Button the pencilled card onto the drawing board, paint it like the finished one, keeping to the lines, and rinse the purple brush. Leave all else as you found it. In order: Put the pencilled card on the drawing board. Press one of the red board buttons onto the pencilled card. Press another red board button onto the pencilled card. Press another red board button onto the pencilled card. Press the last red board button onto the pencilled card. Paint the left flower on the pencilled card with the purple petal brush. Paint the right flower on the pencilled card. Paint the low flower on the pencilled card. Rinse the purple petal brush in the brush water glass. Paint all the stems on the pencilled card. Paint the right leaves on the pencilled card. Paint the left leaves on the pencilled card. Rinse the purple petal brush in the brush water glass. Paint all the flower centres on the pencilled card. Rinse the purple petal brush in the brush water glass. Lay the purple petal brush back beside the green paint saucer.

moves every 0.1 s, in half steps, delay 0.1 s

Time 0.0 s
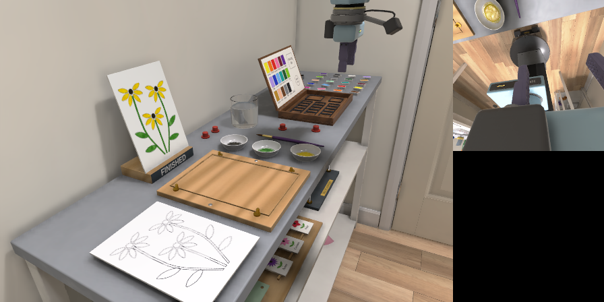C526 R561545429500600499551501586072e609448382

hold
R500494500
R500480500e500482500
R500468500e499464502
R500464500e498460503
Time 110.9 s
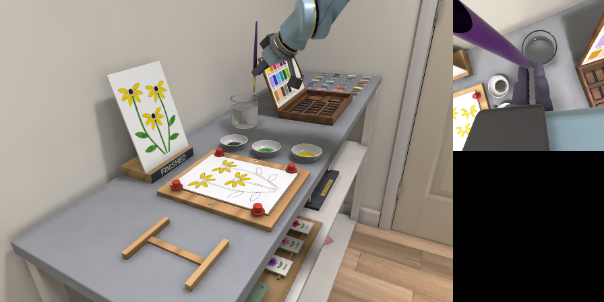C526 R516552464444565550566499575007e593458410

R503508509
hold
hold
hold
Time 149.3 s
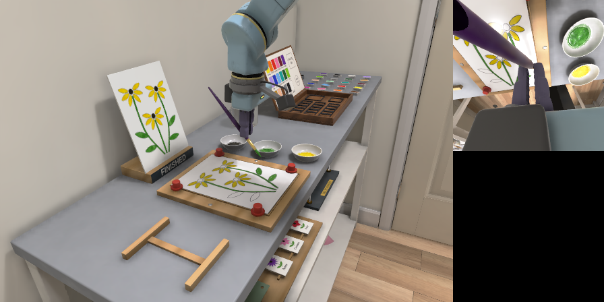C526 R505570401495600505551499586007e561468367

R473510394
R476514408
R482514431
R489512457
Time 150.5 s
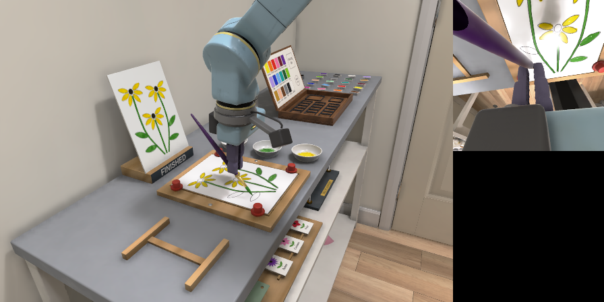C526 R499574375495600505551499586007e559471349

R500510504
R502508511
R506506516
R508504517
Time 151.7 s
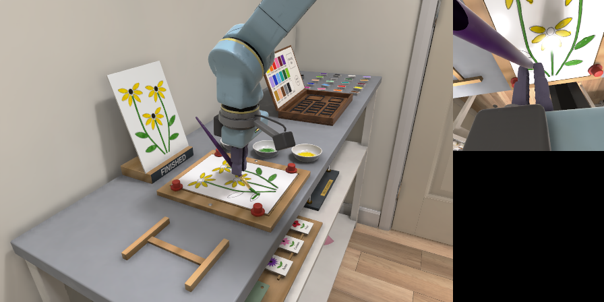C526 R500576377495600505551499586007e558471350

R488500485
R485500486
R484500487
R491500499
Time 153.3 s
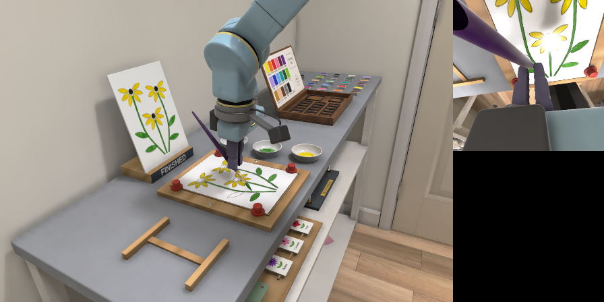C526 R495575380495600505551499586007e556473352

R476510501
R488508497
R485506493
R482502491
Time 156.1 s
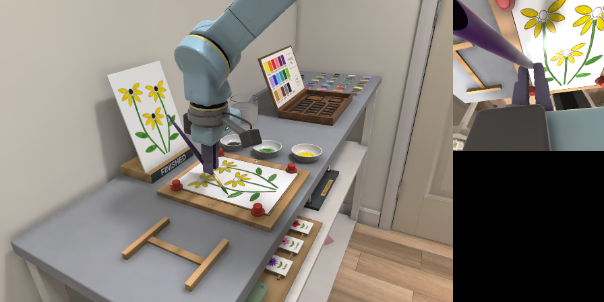C526 R488575378495600505551499586007e553478351

R500500500
R500498500
R501490503
R503478507502500501500
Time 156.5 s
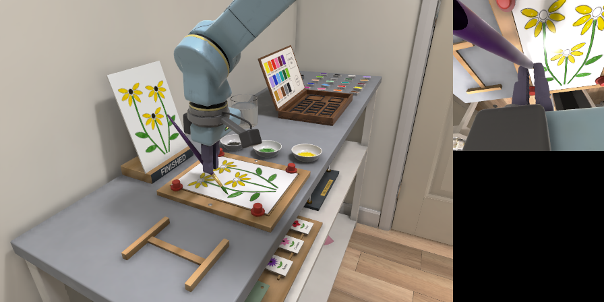C526 R487574378495600505551499586007e553478351

R508464524506502506500
R516454546510502511500
R525448576514504516500
R532452594517506521500
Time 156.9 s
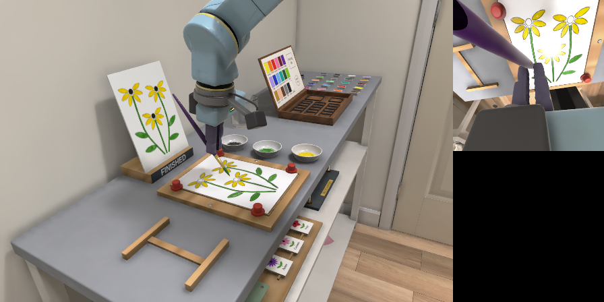C526 R490566385489599510552498585007e557473352

R535456604518506524500
R536460607520508525500
R536464609520508525500
R536468609521506526500
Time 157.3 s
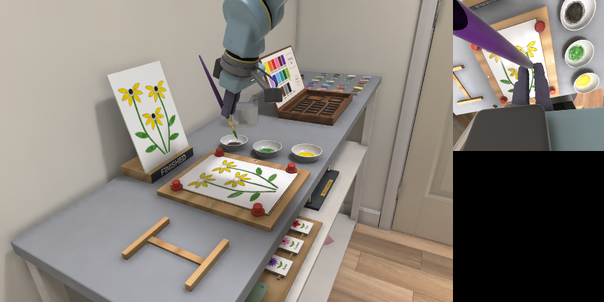C526 R497557408472593524557496582007e565463358

R538472610520506527500
R538476610519506526500
R535482597516506523500
R529488583515506521500
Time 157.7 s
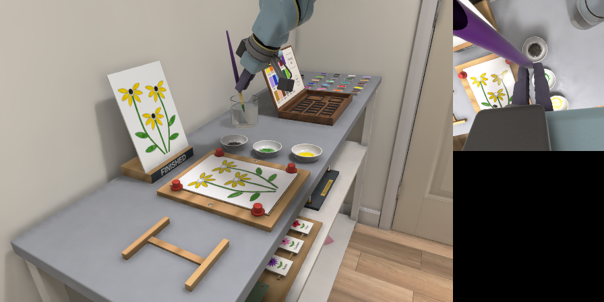C526 R505551432457582538562496579007e574457371

R527492580513504520500
R529496583512502518500
R533498588512504518500e538504582
R531502584509504515500e530510575
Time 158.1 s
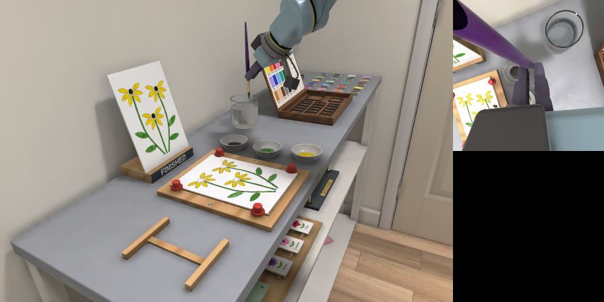C526 R511550450447571547564498576007e582455389

R528510578507502512500e528516571
R524514563506500509500e522518557
R515512536e512514536
R506508513
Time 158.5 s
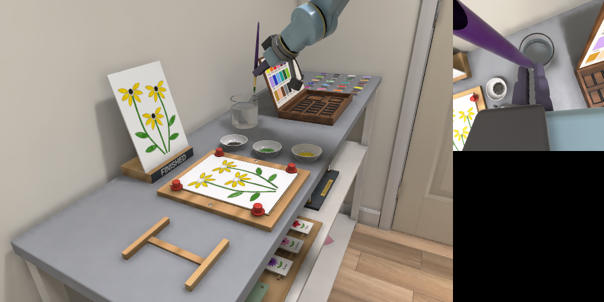C526 R516552465442564551565499576007e588459405

hold
hold
R500500500
hold
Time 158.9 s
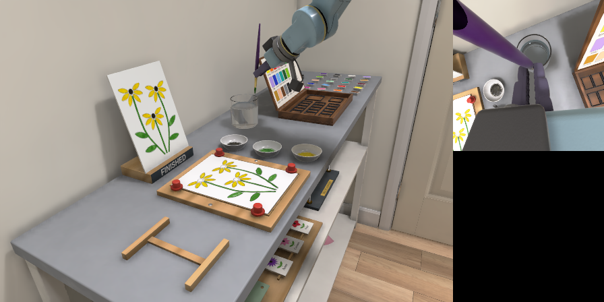C526 R516553466442564551565499576007e588459406

R492500509
R480500520
R469508530
R465518535
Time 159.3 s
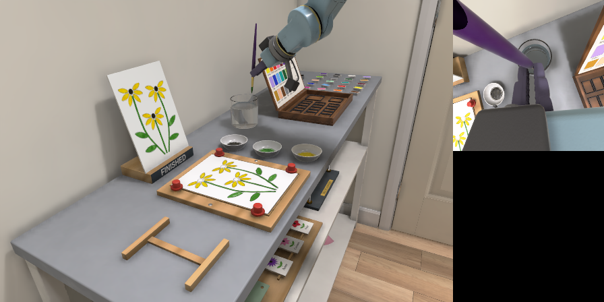C526 R513553469442564551565499576007e587460407

R473536528
R486552515
R495552504
R497542501
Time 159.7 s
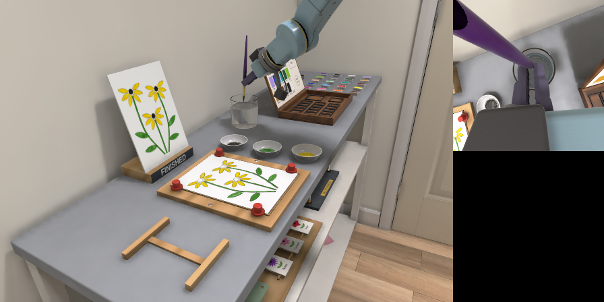C526 R508563473442564551565499576007e580469413

R489532498
R476526494
R487516487
R516506479
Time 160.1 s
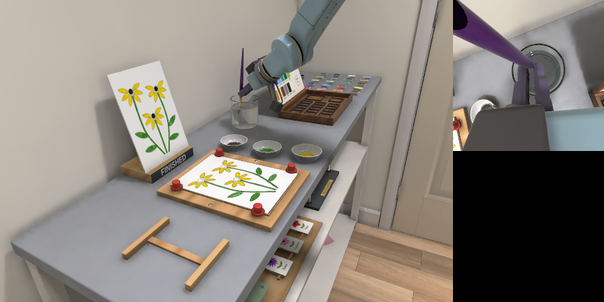C526 R505568472442564551565499576007e577473414

R536500492
R535500520
R512500536
R480500535
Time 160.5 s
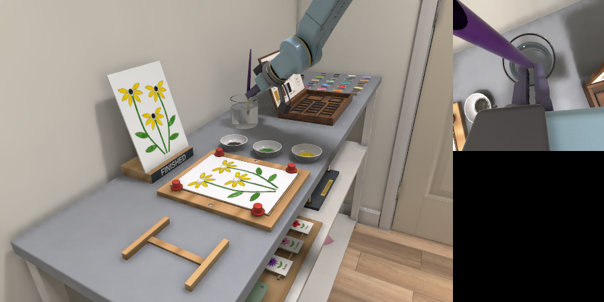C526 R511569474442564551566499576007e580472415

R463500509
R465500480
R491498463
R520500465
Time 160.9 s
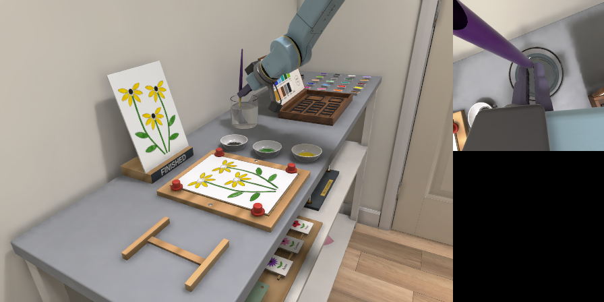C526 R505569472442564551565499576007e576474413

R536500492
R535500520
R510500535
R480500535
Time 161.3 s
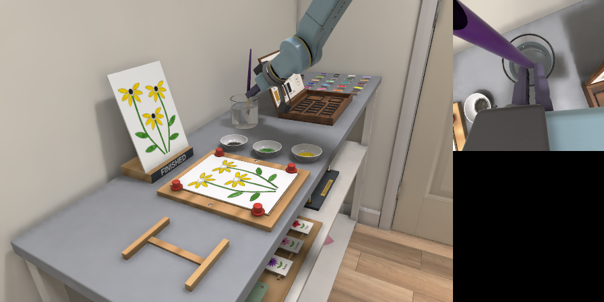C526 R511568475442564551565499576007e580472416

R463502509
R466502478
R491498463
R520498465
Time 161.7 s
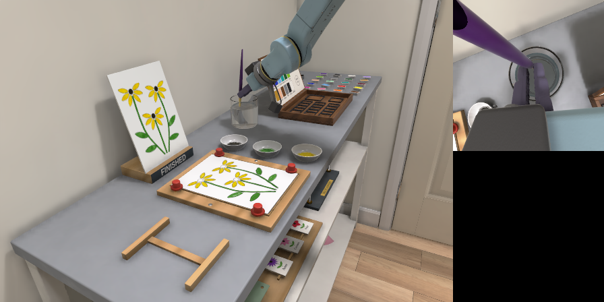C526 R505569473442564551565499576007e577474415

R537500491
R534500522
R509500537
R480500535
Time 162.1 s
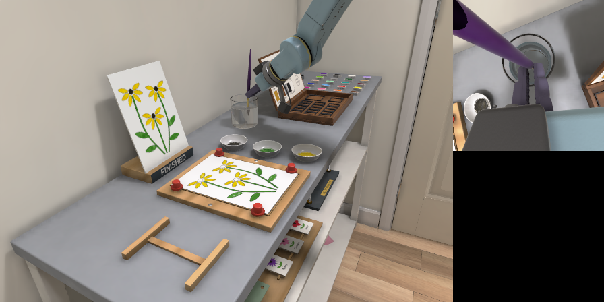C526 R511569474442564551566499576007e580472415

R464500508
R466502478
R488498464
R519500467
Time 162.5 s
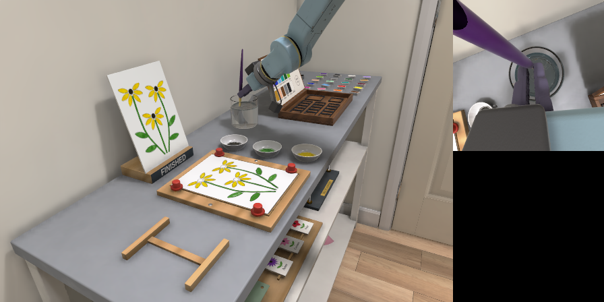C526 R505569472442564551565499576007e576474413

R537500491
R535500520
R510500535
R480500535
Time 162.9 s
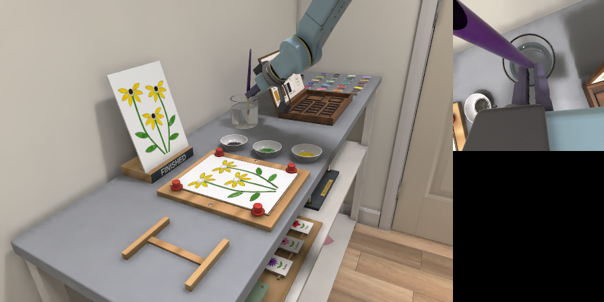C526 R511569474442564551566499576007e579472415

R465500510
R465502480
R491498463
R520500465
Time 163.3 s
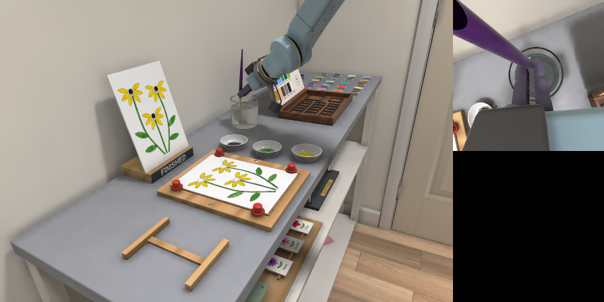C526 R505569473442564550565499576007e576474415

R537500491
R532500521
R509500537
R480500535
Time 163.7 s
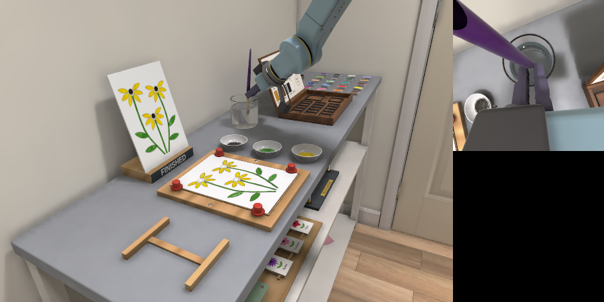C526 R511569474442564551566499576007e579472414

R474500511
R491496485
R505492477
R504496486
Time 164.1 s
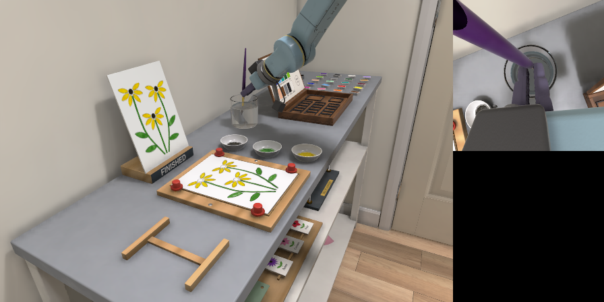C526 R508568474442564551565499576007e578473415

hold
hold
R500496500
R500478500
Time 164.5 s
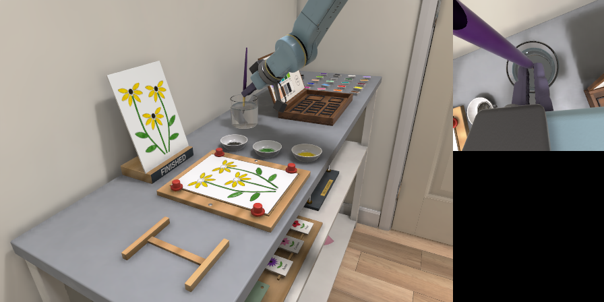C526 R508568473442564551565499576007e578472414

R501458498
R502444497
R502444497
R501452498
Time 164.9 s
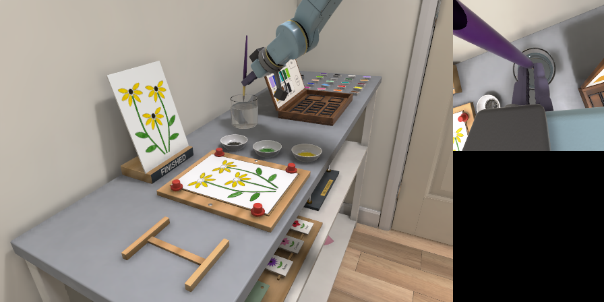C526 R509559473442564551565499576007e581468411

R499462497
R493476486496500495500
R484488470492498487500
R471504453483496475500
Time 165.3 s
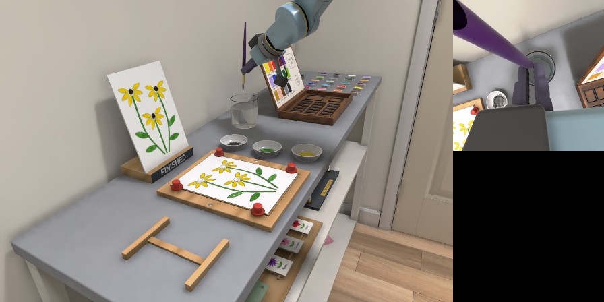C526 R508551471444566549565499576007e583463407

R464512438476492463500
R461522427472490458500
R464534427469490456500
R464548427467490455500
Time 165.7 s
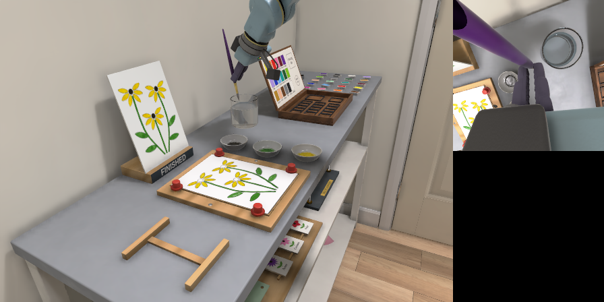C526 R500555457462586533560496580007e575465399

R462564426464490456500
R468574432467490459500
R477576451476492470500
R487570472485496483500
